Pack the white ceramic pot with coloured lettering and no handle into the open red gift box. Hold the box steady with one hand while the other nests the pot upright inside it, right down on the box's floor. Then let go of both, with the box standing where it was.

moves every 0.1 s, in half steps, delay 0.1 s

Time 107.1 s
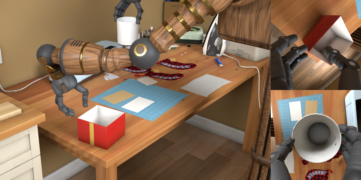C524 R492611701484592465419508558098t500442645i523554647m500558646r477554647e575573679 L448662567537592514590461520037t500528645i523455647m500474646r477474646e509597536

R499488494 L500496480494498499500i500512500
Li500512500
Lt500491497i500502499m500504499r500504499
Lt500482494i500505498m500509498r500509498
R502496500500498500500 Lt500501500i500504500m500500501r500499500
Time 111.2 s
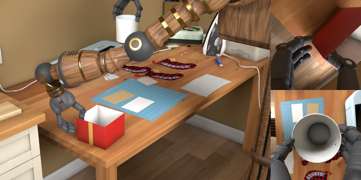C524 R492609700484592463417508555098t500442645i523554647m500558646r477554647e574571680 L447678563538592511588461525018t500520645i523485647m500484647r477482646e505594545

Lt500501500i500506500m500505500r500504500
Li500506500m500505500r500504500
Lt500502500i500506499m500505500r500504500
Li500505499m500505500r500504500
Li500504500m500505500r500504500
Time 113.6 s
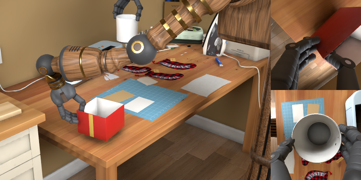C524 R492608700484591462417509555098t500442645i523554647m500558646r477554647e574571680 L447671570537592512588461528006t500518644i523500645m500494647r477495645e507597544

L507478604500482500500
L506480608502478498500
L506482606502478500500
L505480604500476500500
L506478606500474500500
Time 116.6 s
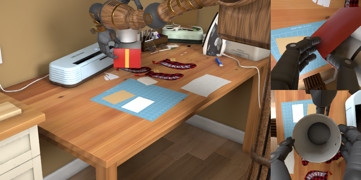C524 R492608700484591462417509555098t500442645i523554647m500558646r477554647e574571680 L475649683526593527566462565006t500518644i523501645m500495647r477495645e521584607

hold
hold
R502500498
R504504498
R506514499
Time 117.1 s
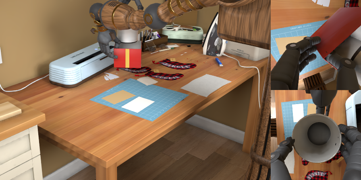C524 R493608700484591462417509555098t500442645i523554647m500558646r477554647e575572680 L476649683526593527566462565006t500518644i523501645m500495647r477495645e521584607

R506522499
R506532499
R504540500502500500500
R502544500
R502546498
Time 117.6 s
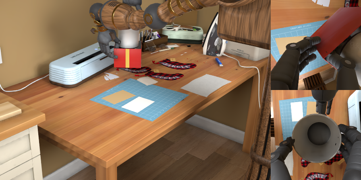C524 R494616700484591463417509556098t500442645i523554647m500558646r477554647e576575679 L476649683526593527566462565006t500518644i523501645m500495647r477495645e521584607

R502544498
R502542498
R502540502
R502536504
R502526502
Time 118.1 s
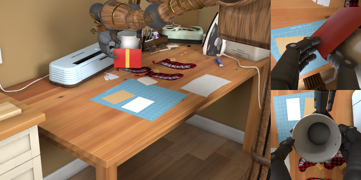C524 R493629700485592463417509555098t500442645i523554647m500558646r477554647e577577679 L476649682527593527566462565006t500518644i523501645m500495647r477495645e521584607

R502518498
R502512498
R502508498
R500504498 L500498496
R500502498
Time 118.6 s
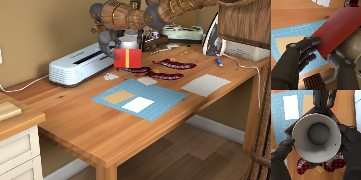C524 R494635700484592463417508556098t500442645i523554647m500558646r477554647e577578679 L476648683526593527566462565006t500518644i523501645m500495647r477495645e521584607

hold
hold
Lt500496499m500508497
L502498500
hold
hold
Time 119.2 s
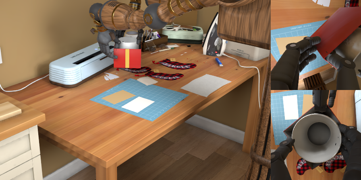C524 R494636700484592463417508556098t500442645i523554647m500558646r477554647e577577679 L475649682526593527566462565006t500518644i523501645m500495647r477495645e521584607

R500498500
R498498498
hold
hold
hold
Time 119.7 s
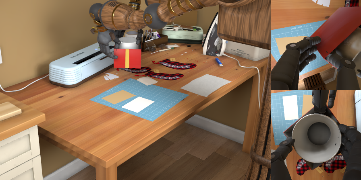C524 R493636700485592463417509555098t500442645i523554647m500558646r477554647e577577679 L476649683526593527566462565006t500518645i523501645m500495647r477495645e521584607

R502496500 Lt500488496i500504498m500511495r500504498
Lt500478490i500509495m500516492r500509496
L502496498t500472485i500512493m500520489r500512494
R502496500 Lt500474486m500521488
R500498500 Li500506497m500525487r500507497
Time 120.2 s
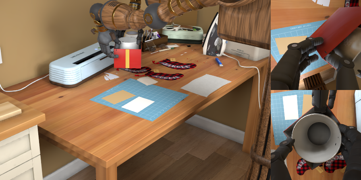C524 R494636700484592463417508556098t500442645i523554647m500558646r477554647e577577679 L476649683526593527566463565003t500514644i523508642m500494648r477503642e521584607

Lt500477488r500503499
Li500502500m500528486
Li500502499
R502496498
R504496500
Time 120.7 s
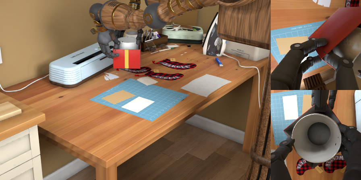C524 R493636700485592463417509555098t500442645i523554647m500558646r477554647e577576680 L475649683526593526566463565003t500513644i523513639m500492648r477509639e521584607

hold
hold
R500500500t500526499i500484500m500483501r500485500
Rt500509501i500495501m500494501r500495501
Rt500499500i500501500m500501500r500501500
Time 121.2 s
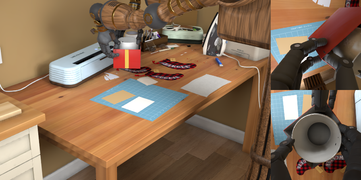C524 R493636700485592463417509556098t500442645i523554647m500558646r477554647e577577679 L475649683526593526566463565003t500513644i523513639m500492648r477509639e521584607

Rt500498500i500502500m500502500r500502500
Rt500497500i500503500m500503500r500503500
Rt500497500i500504500m500504500r500504500 Li500503498m500529485
Rt500492500i500509500m500508500r500509500
Rm500505500
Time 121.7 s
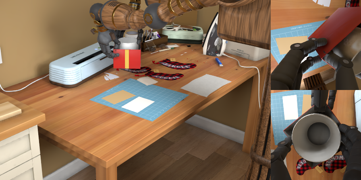C524 R493636700484592463417508556105t500438645i523557647m500561647r477557647e577577680 L476649683526593526566463565003t500513644i523513639m500492648r477509639e521584607

R502498498t500496500m500502500
Rt500499500
Rt500501500
Rt500501500
hold
hold
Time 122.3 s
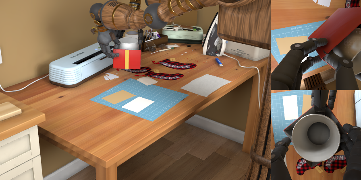C524 R493636700484592463417508556115t500433645i523565647m500566647r477564647e577577679 L476649683526593526566463565003t500513644i523513639m500492648r477509639e521584607

R502490500
R502480500
R502468500
R504456502 L500494498
R515452508 L495494490
R528456517 L486496481502498498500t500478488m500530483
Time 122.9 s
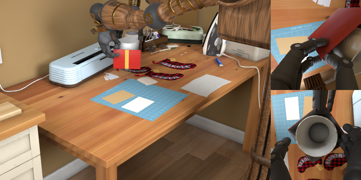C524 R493630700484592463417508556115t500433645i523565647m500566647r477564647e577577679 L476649683526593526566463565003t500513644i523513639m500492648r477509639e521584607

R543464525 L476498468502496498500
R552472533 L465498456502494498500
R556480536 L455498441502494498500
R554482534 L450498431502494498500
R543486527 L453506423
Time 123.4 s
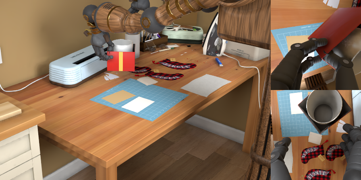C524 R505621708484592463417508556115t500433645i523565647m500566647r477564647e584585682 L467649673525593527563463568003t500513644i523514639m500493648r477509639e518587601

R532492519 L461516416504500498500
R519494510 L468522407504506498500
R509496505 L475526400502512498500
L485530397502516498500
L491528396502518498500
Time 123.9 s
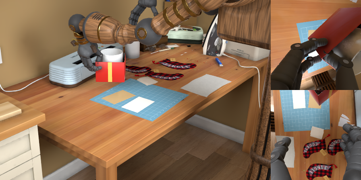C524 R512619713484591463417508555115t500433645i523565647m500566647r477564647e588588685 L457655648526593527565462566003t500513644i523514639m500493648r477509639e513595585

R504498500 L493526398502518498500
R502500500 L495524400502520498500
L495520398502520498500
L492516394502520496500
L492510392502520496500
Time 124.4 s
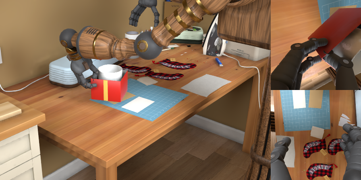C524 R512619713484592463417509556115t500433645i523565647m500566647r477564647e588588685 L455663620531593522576462553003t500513644i523514639m500493648r477509639e513602567

L492506392502518498500
R500498498 L490504390502518498500
L488502391502518498500
L486500393502516498500
L486500395502514496500
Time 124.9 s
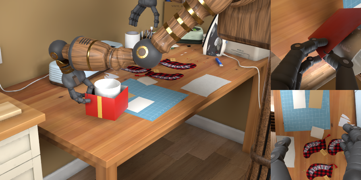C524 R512619713484592463417508556115t500433645i523565647m500566647r477564647e588588685 L452665592534592518583461539003t500513644i523514639m500493648r477509639e511602548

L488506405500510496500
L487512417500508498500t500478489m500530483
R504498502 L493520440500506498500
R504498500 L498528462
L498530482500502498500
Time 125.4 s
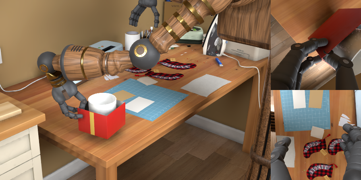C524 R513619713484592463417508556115t500433645i523565647m500566647r477564647e588588685 L449669566537592514587461529003t500513644i523514638m500493648r477509639e509598538

R498500500 L499528494
L500522498
R500498500 L502512500
L502504500
L504502500
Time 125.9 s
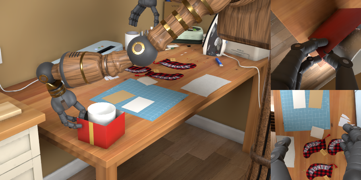C524 R512619713485592463417509555115t500433645i523565647m500566647r477564647e588588685 L448676563537592513587461529003t500513644i523514638m500493648r477509639e507597541

hold
L502500502
hold
hold
L502502500500500500500t500483492i500501500m500521489
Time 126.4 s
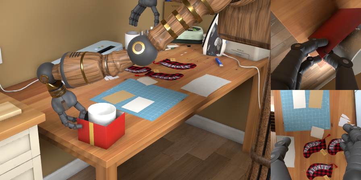C524 R512619713484592463417508556115t500433645i523565647m500566647r477564647e588588685 L448677563537592513588461529003t500513644i523514638m500493648r477509639e507597541

Lt500494498i500501500m500509497
Lt500501500i500499500m500499500r500499500
Lt500502500i500497500m500498500r500498500
Lt500503500i500496501m500497500r500496501
L502502500t500504500i500495501m500496500r500495501
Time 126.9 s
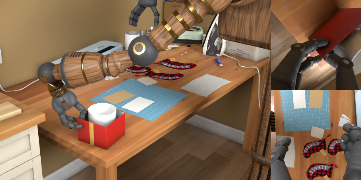C524 R512619713484592463417508555115t500433645i523565647m500566647r477564647e588588685 L448677563536592513588462529006t500515645i523514638m500491648r477508639e508597541

L502500502t500509500i500483504m500489499r500482505
Lt500509500i500477506r500480505
Lt500504500m500494499r500482505
Lt500499500i500483505r500489503
L500498498t500496500i500489503m500501500r500494502
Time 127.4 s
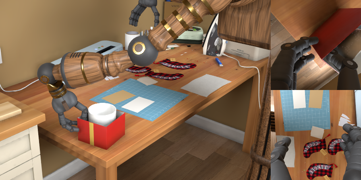C524 R513618713484592463417508556115t500433645i523565647m500566647r477564647e588588685 L449677563537592513588461529025t500524645i523493644m500481647r477489645e507597541

L500494498
R500500498 L500486498r500498501
L500476498
L498464498r500499500
L496454498
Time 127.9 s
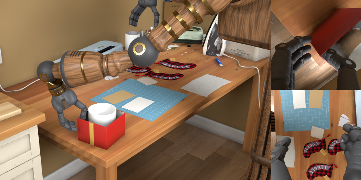C524 R512619713484592463417508556115t500433645i523565647m500566647r477564647e588588685 L448675563537592513587461529021t500520645i523483647m500482647r477483647e508597540

L494446497
R502498500 L496446496
L496452496
L494466497
L494480497
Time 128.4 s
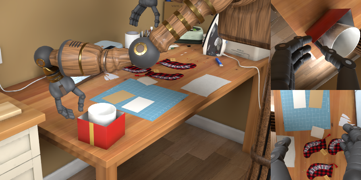C524 R513619713484592463417508556115t500433645i523565647m500566647r477564647e588588685 L447662563536592513588462529020t500520645i523483647m500482647r477482647e508596534

L498490498
hold
R502498498
hold
R502500500
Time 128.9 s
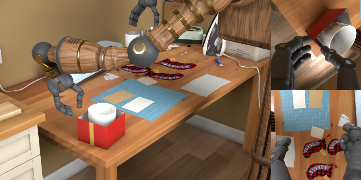C524 R512619713484592463417508555115t500433645i523565647m500566647r477564647e588588685 L446658562537592513587461529020t500520645i523483647m500482647r477482647e507595533

R502500502
L498500500
L496500500
hold
hold
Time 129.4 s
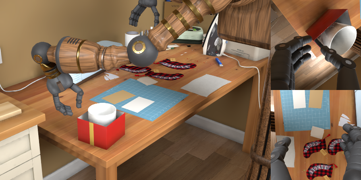C524 R512619713484592463417508556115t500433645i523565647m500566647r477564647e588588685 L445659562537592513588461529020t500520645i523483647m500482647r477482647e507595534

L502500500
hold
L500496500t500508500i500491500m500492500r500491500
L498492498t500513500i500486500m500487500r500487500
L494486497i500488500r500488500
L487478495
L483470494
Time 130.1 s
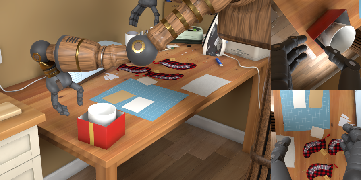C524 R513619713484592463417508556115t500433645i523565647m500566647r477564647e588588685 L444657562537592513588461529042t500530645i523471647m500471647r477471647e506594534

L481466494
L481464492
L483460490
R502498498 L483464492
R502498502 L482468498
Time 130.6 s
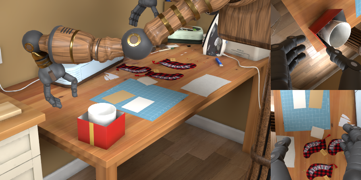C524 R513619713484592463417508555115t500433645i523565647m500566647r477564647e588588685 L439647559537592513588461529046t500533645i523469647m500469647r477469647e502589535

L486476500
R500500502 L492484497
L496490496
hold
hold
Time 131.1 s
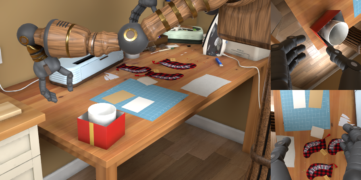C524 R513619713484592463417508556115t500433645i523565647m500566647r477564647e588588685 L436642559537592513588461529046t500533645i523469647m500469647r477469647e499586537

hold
hold
hold
hold
hold
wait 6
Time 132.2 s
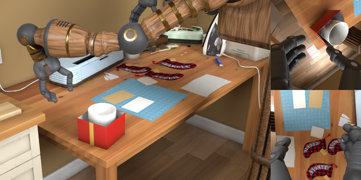C524 R513619713484592463417508556115t500433645i523565647m500566647r477564647e588588685 L436642559537592513588461529046t500533645i523469647m500469647r477469647e499586537

hold
hold
R500498498
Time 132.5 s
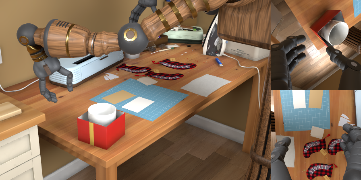C524 R512619713484592463417508556115t500433645i523565647m500566647r477564647e588588685 L436642559537592513588461529046t500533645i523469647m500469647r477469647e499586537

hold
R500498498 L502498498
R498500498
hold
hold
L500498500
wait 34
R504498500
L502500500
L500500502
R500500502
hold
hold
hold
hold
hold
hold
hold
hold
hold
hold
hold
hold
hold
hold
hold
hold
hold
hold
L500500496
hold
hold
hold
hold
R504500502
hold
hold
hold
hold
R500498500
hold
hold
hold
hold
hold
hold
hold
hold
hold
hold
hold
hold
hold
hold
hold
hold
hold
hold
L502498498
R502498500
R502500502 L498500504
hold
hold
hold
hold
L502498498
R498500498 L502498496
hold
hold
hold
hold
hold
hold
hold
hold
hold
hold
hold
R502498498 L502498500
L500500500
R498500500
L500500498
hold
hold
R502498500
hold
L500500502
done
